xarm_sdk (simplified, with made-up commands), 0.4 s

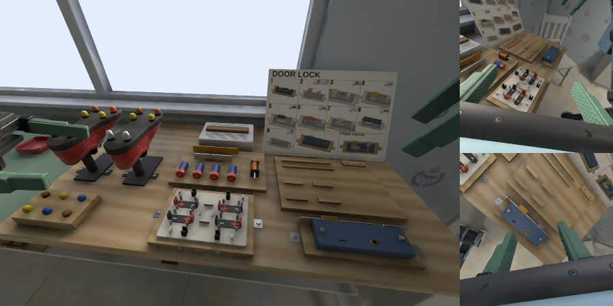R 390 -310 285, 37 -6 -93, 58 -76 28, 61. L 494 168 251, 1 -96 -26, -100 -1 0, 110. Base. Camera 241 -19 398, 79 -18 -59, -22 -98 0
right.set_servo_cartesian([390.2, -309.6, 285.3, 163.1, -14.3, 41.6])
right.set_gripper_position(471)
left.set_servo_cartesian([494.2, 167.9, 250.5, 179.0, -74.7, -88.4])
left.set_gripper_position(850)
base.move(0.0, 0.0, 0.0)

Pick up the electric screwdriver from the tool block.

right.set_servo_cartesian([391.0, -309.2, 285.1, 163.1, -14.2, 41.6])
left.set_servo_cartesian([495.1, 168.3, 250.0, 178.8, -74.7, -88.2])
base.move(17.4, 36.5, 1.7)
